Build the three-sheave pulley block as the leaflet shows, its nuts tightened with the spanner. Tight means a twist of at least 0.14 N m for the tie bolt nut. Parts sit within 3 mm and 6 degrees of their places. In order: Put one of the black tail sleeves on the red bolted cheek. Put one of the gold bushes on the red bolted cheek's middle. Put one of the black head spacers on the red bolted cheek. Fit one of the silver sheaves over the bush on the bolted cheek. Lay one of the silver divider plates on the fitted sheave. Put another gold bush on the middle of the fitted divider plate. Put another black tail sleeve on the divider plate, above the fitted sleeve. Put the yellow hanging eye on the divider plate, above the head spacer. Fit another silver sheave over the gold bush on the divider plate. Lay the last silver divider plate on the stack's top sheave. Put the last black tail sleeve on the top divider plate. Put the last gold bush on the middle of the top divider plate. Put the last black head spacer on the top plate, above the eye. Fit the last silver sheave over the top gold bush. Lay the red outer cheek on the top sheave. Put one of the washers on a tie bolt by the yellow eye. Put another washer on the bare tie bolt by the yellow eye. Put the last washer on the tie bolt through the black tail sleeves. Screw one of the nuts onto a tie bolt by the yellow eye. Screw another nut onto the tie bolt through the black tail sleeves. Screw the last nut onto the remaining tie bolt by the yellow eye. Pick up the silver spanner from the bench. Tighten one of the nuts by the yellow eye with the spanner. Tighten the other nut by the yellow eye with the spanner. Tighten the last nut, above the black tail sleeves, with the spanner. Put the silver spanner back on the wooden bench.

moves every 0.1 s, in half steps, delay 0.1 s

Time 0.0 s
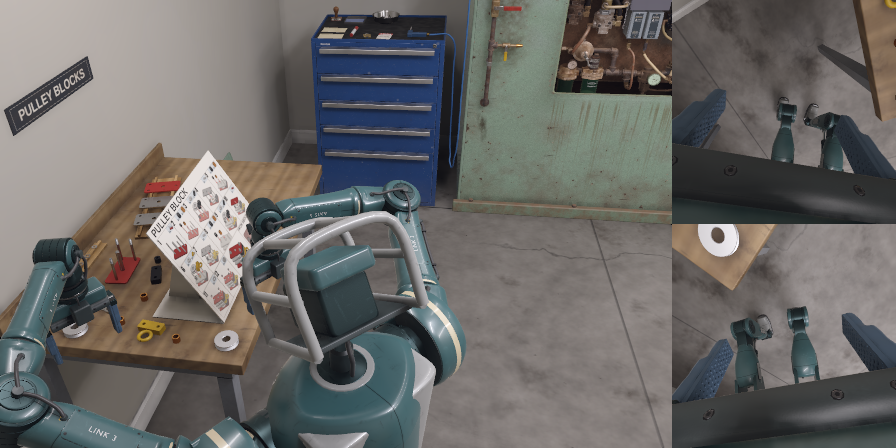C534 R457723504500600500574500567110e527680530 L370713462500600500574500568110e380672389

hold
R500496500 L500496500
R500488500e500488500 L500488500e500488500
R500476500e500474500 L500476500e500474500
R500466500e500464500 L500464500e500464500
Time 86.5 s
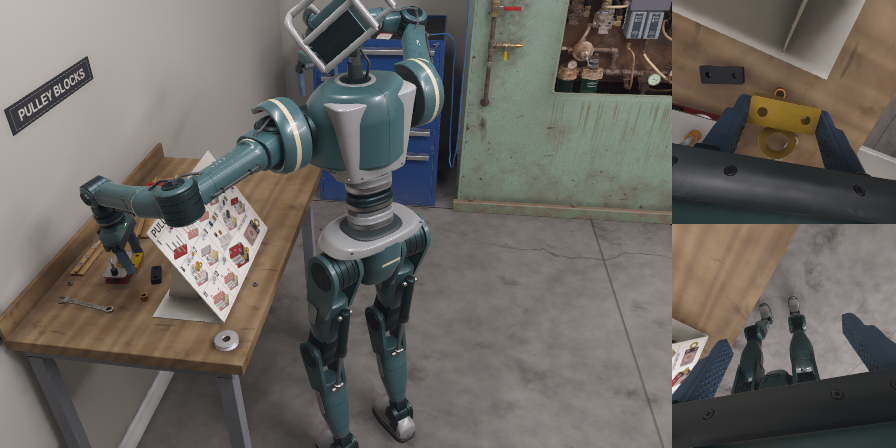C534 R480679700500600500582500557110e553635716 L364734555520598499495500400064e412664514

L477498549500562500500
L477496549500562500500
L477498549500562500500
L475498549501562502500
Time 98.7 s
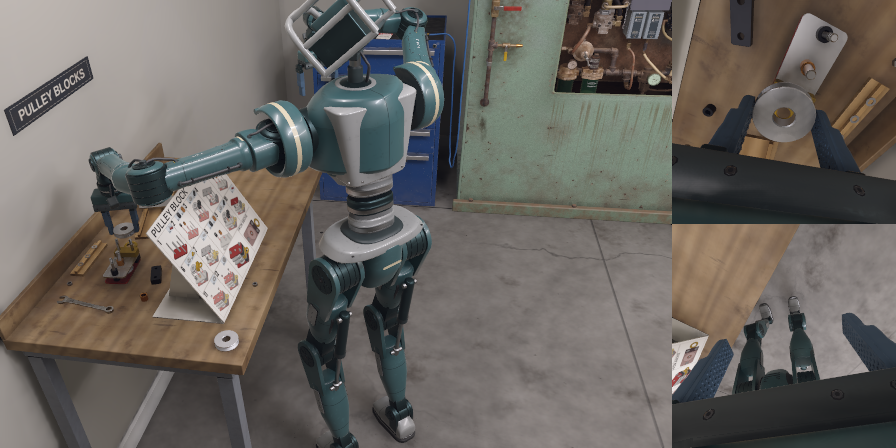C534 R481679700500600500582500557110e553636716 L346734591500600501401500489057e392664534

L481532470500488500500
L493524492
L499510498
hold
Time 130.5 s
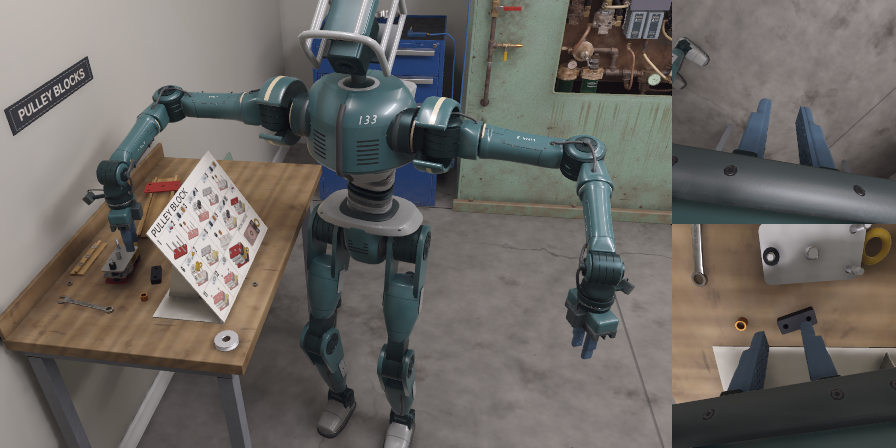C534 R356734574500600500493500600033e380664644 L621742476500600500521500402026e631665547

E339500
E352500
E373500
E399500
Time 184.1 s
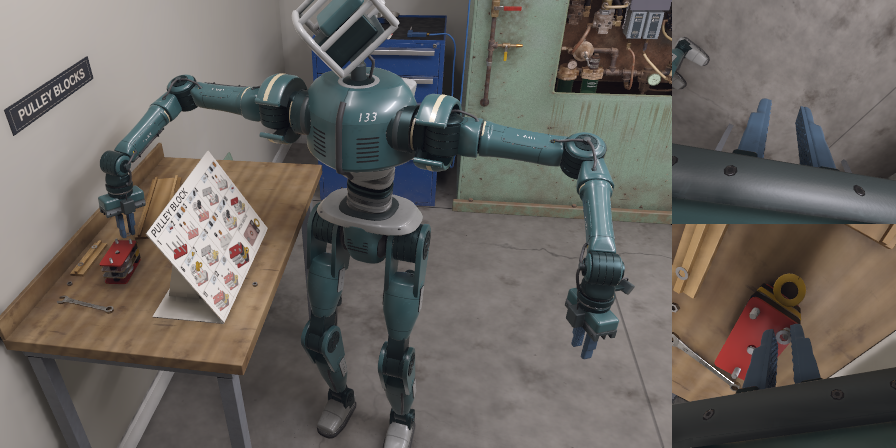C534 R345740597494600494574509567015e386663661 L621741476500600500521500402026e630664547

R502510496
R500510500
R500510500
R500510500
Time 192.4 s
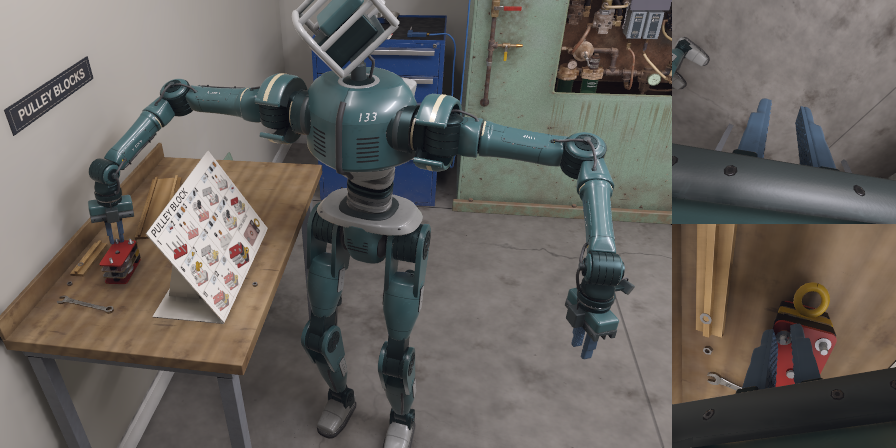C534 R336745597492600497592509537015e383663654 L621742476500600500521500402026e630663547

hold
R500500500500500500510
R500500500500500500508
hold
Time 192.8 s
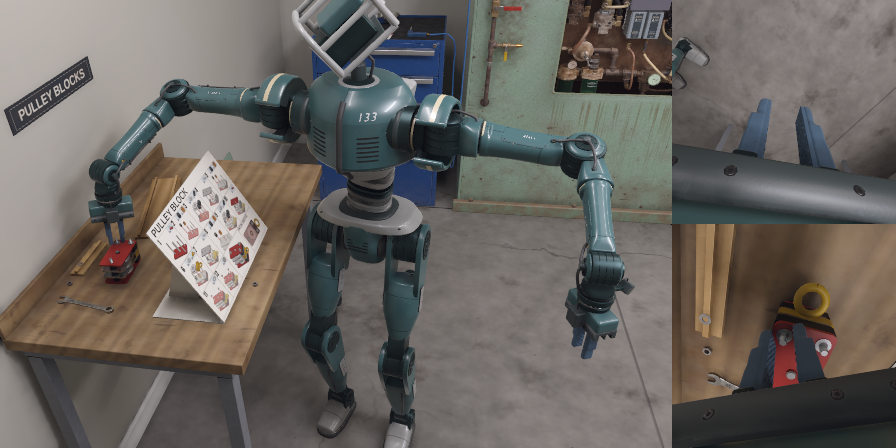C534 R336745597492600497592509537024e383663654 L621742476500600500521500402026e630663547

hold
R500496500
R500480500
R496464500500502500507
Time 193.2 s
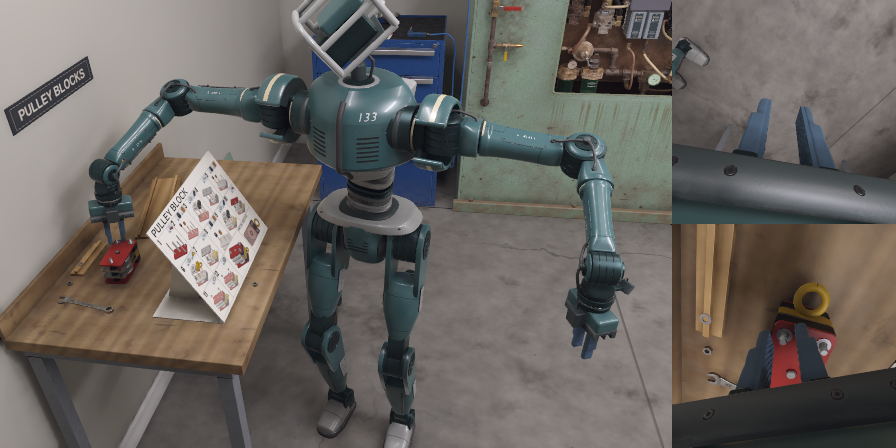C534 R336745597492600497592508537023e383663654 L621742476500600500521500402026e630663547

R475466493494514497500
R449484487488528497500
R432516481486538497500
R424544480484544496500
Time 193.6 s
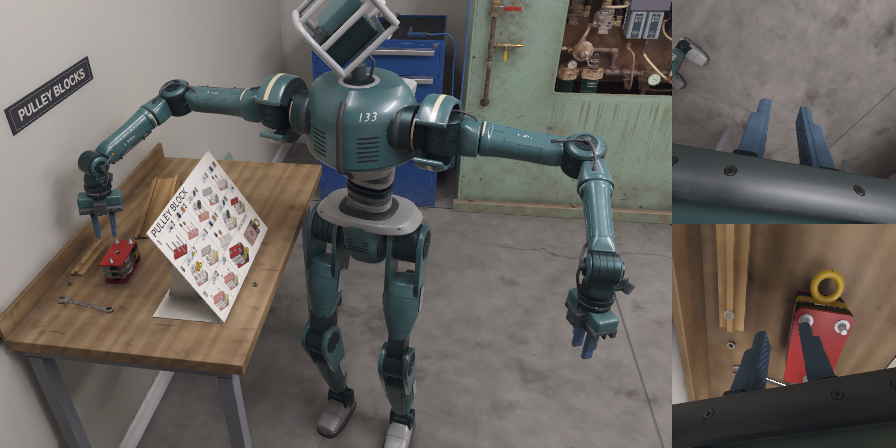C534 R331739595493600493596509527030e382663653 L621742476500600500521500402026e630663547

R422554480482544498500e478512423
R426550480484542500500
R437538484488534503500
R459530490492524503500
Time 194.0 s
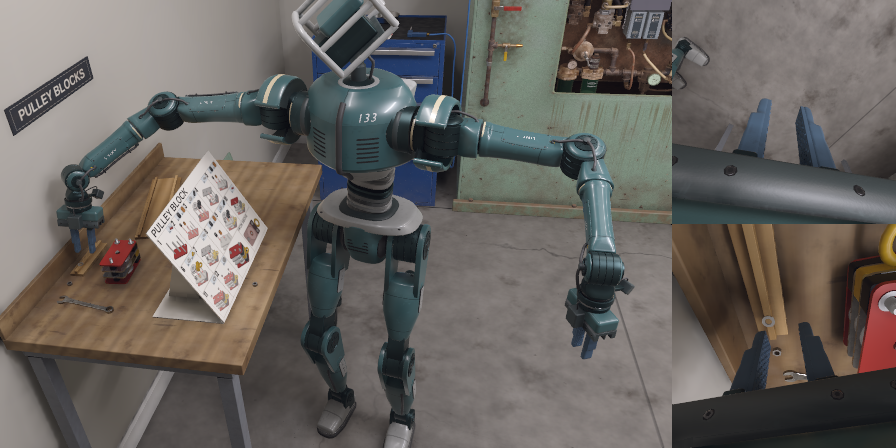C534 R313750591491598483599508492030e378666637 L621741476500600500521500402026e630664547

R478516496494512501500
hold
hold
hold
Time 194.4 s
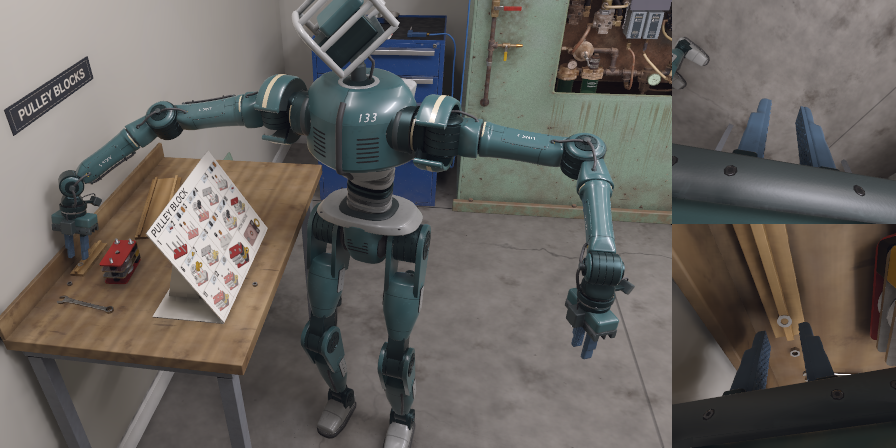C534 R309753590489597480598508484030e378670630 L621741476500600500521500402026e630664547

R500516500
R500532500
R500534500
R500524500
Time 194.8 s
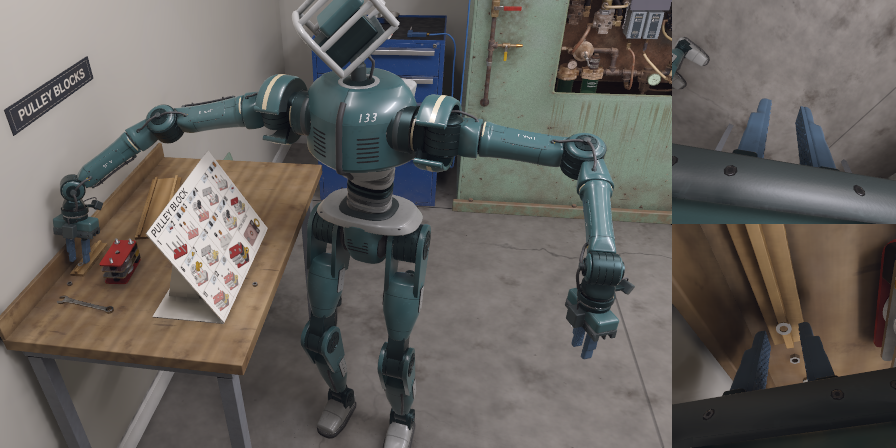C534 R309757590489597481598508484030e378672628 L621742476500600500521500402026e631664547

R500512500
R500504500
hold
R500500500500500500482
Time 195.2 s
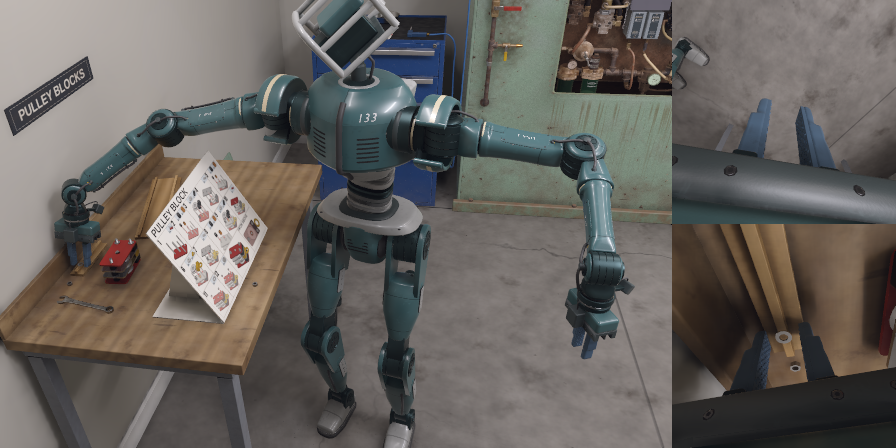C534 R309759590489597480598508484030e378674626 L621742476500600500521500402026e630664547

hold
hold
hold
hold
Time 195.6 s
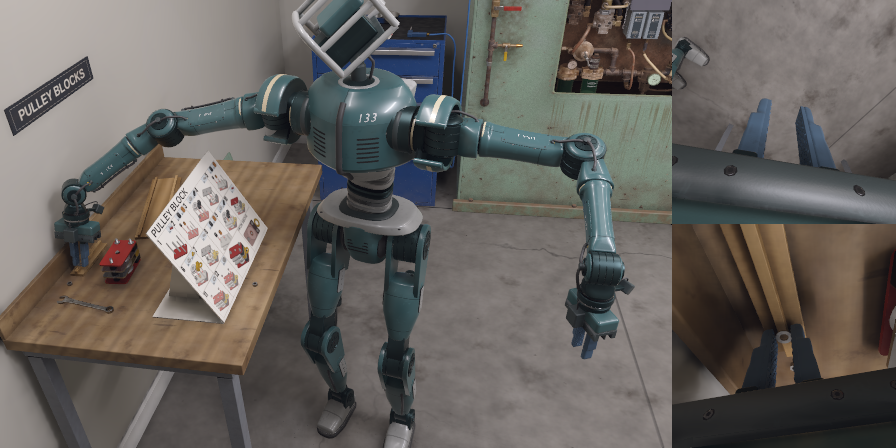C534 R309759590489597480598508484015e378674626 L621742476500600500521500402026e630664547

hold
R500478500
R504452498500498500500
R519430492500490500500
R538420484500480500500
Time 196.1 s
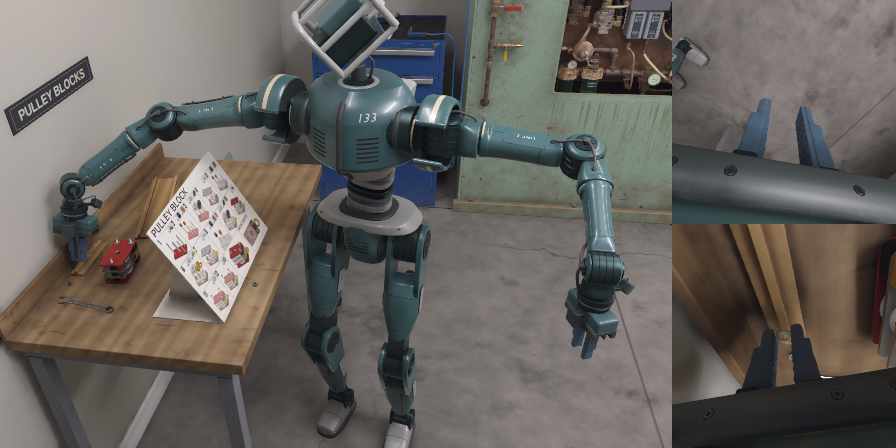C534 R309755589489597480598508484015e378671629 L621741476500600500521500402026e630664547

R561434472500468500500
R582458462500458500500
R593480455500452500500
R591494455500454498500
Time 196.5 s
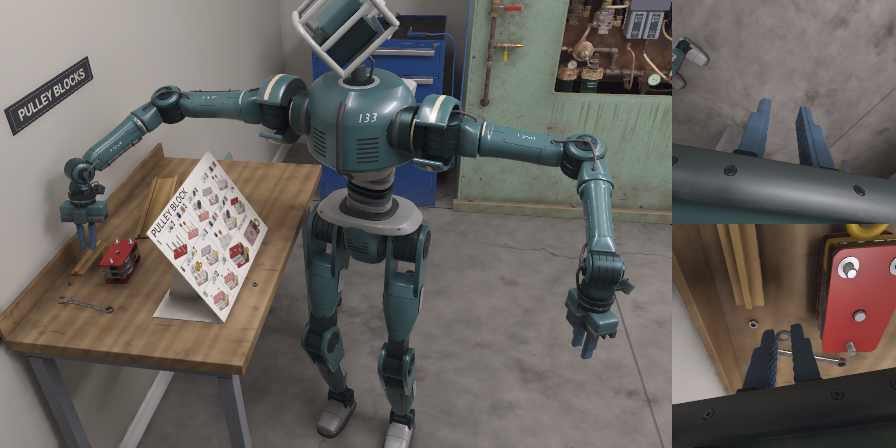C534 R324741583493597478599509510015e379664642 L621742476500600500521500402026e630664547

R574500465500462498500
R551502477500472498500
R527500487
R511500495500496500500
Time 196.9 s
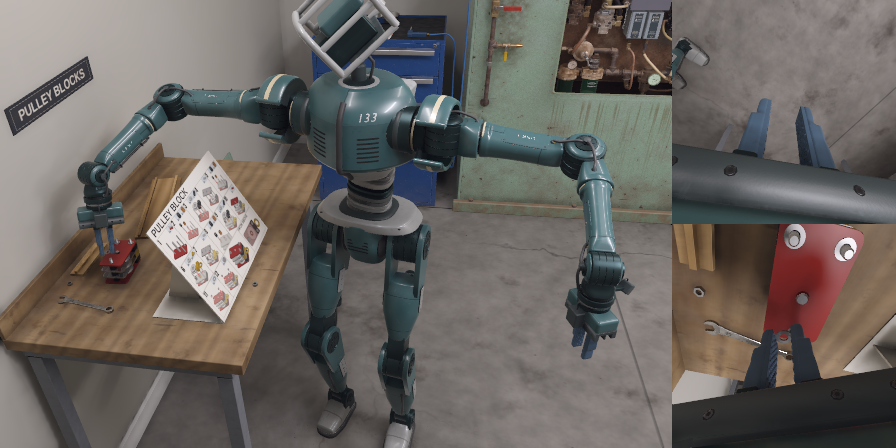C534 R338740576499597478593509535015e380663646 L621742476500600500521500402026e630664547

hold
hold
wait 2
R503502490
R506502482
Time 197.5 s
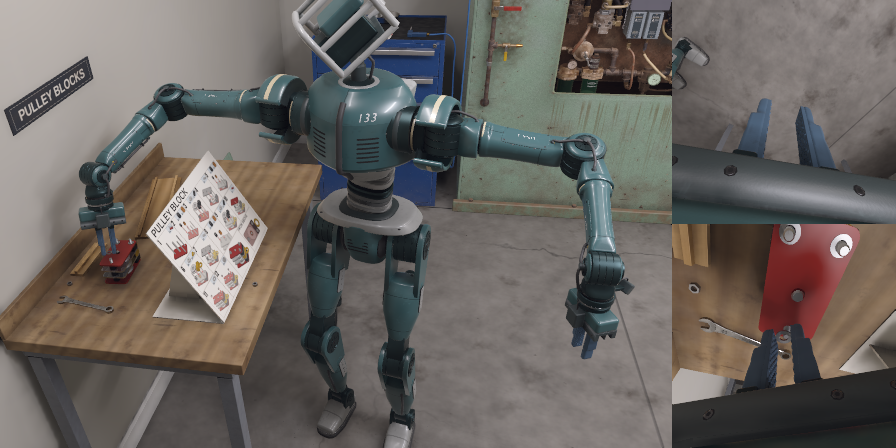C534 R338740576499597478593509535015e380663646 L621742476500600500521500402026e630664547

R505506486
R502508496
R500510500
R500512500
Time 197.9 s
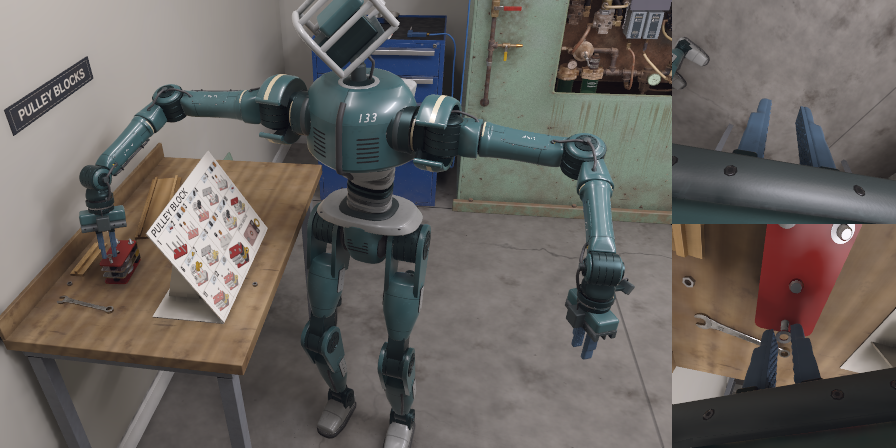C534 R339741574499597478593509535015e380663644 L621742476500600500521500402026e630664547

R500512500
R500510500
hold
R500502500
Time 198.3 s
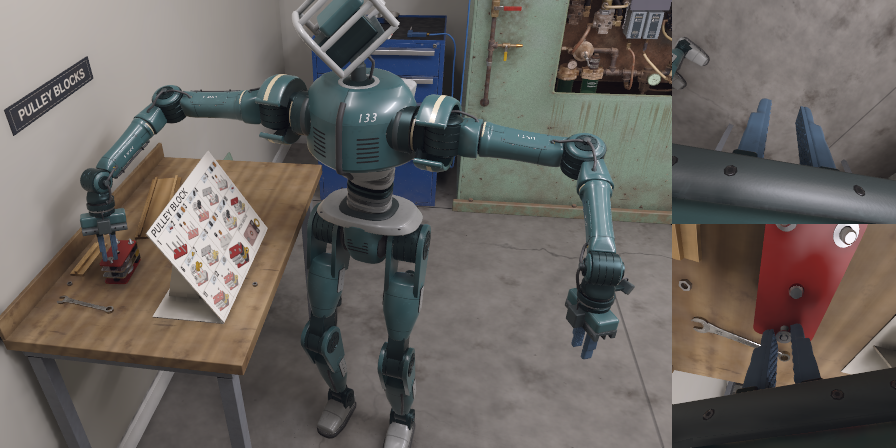C534 R339744574499597478593509535015e379664644 L621742476500600500521500402026e630664547

hold
hold
R500504500
R500506500
R500506500
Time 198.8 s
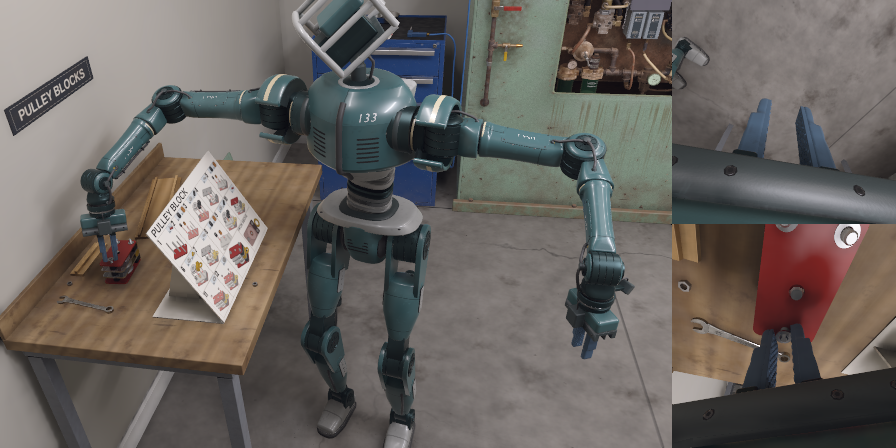C534 R339744574499597478593509535015e379664643 L621742476500600500521500402026e630664547

hold
hold
hold
R500500500500500500510
R500500500500500500508
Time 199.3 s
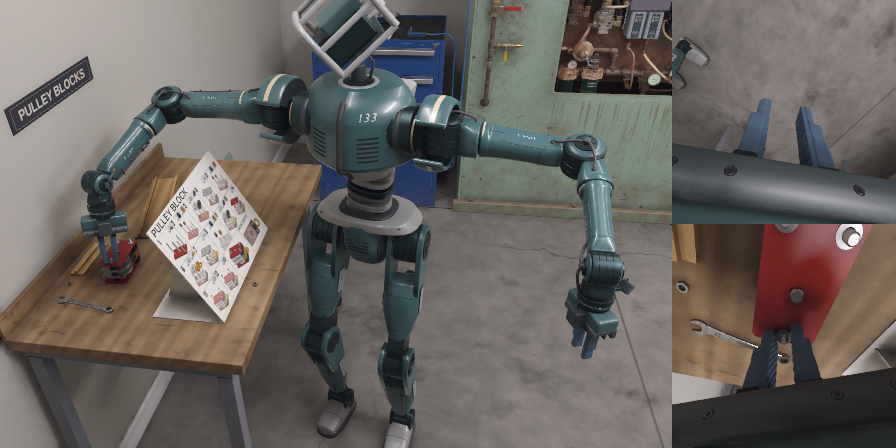C534 R339745574499597478593509535015e379664643 L621742476500600500521500402026e630664547

hold
hold
R500488500
R500466502
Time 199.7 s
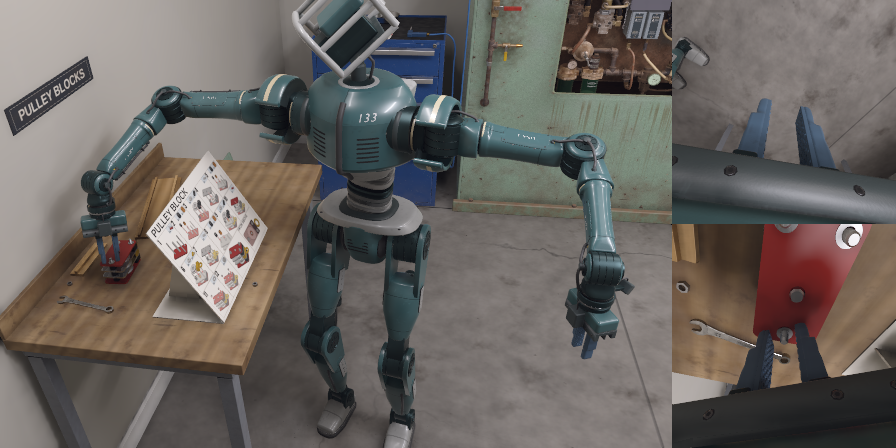C534 R339745574499597478593509535023e379664643 L621742476500600500521500402026e630664547

R510452517502496500504
R528454545504492500500
R543468573506488499500
R551486588508486499500
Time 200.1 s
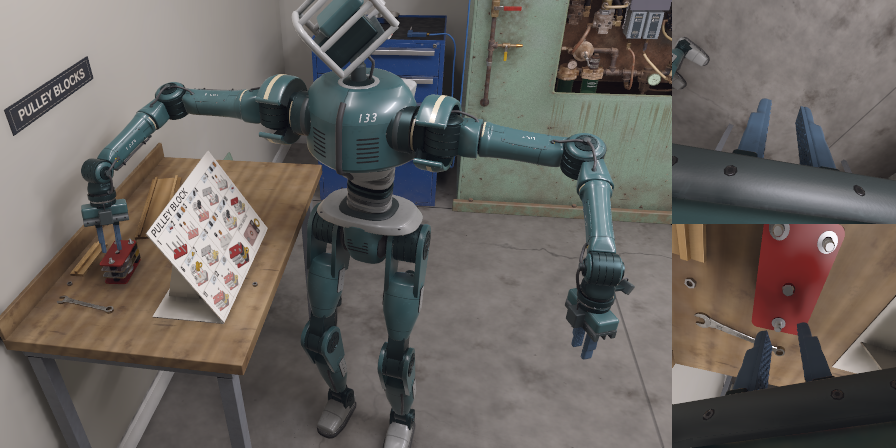C534 R342737578500598479592508538027e381663650 L621742476500600500521500402026e630664547

R555496594508486501500e546510585
R557502596510486501500e552516584
R557502594510484499500e554512578
R557502594510484499500e561510575
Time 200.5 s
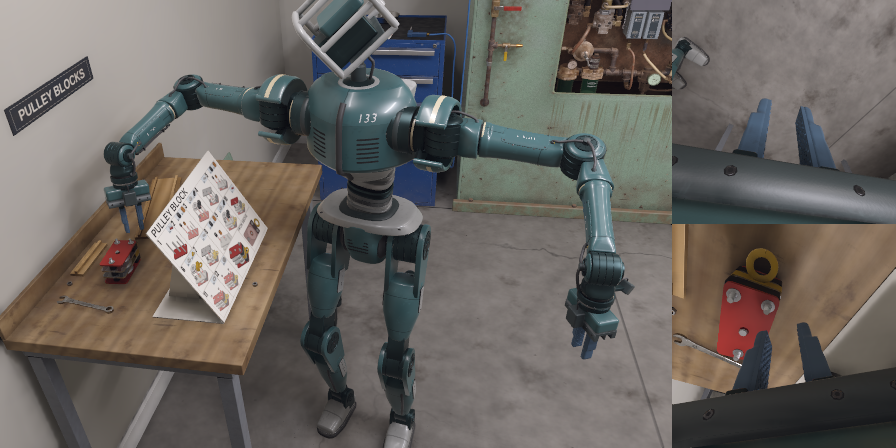C534 R353735598501599485588507548027e391665668 L621741476500600500521500402026e631664547

R557502596510484501500
R557500594508484501500
R557502594508486501500
R555504594510486501500e578490558
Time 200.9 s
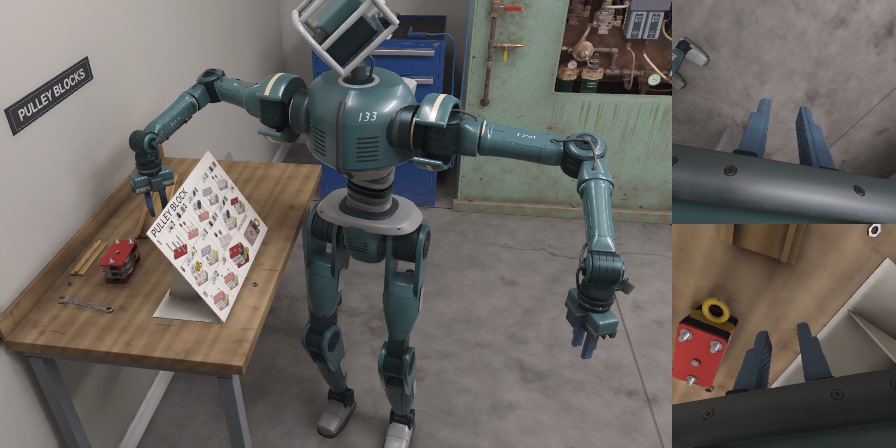C534 R364735615501600491582504557027e405666684 L621742476500600500521500402026e630663547

R553518590510486501500e579494550
R549536587508486501500e574496540
R541558571506488501500e554492526
R529580551504492500500
